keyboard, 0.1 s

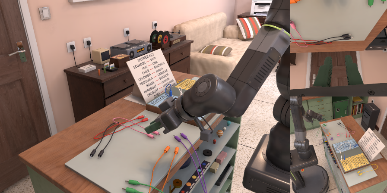R 5 387 611, -64 65 41, -52 2 -85, 22. Base. Camera 562, -2 43 90, 100 4 0

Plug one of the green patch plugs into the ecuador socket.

> a11 f17 s14 k1 q2
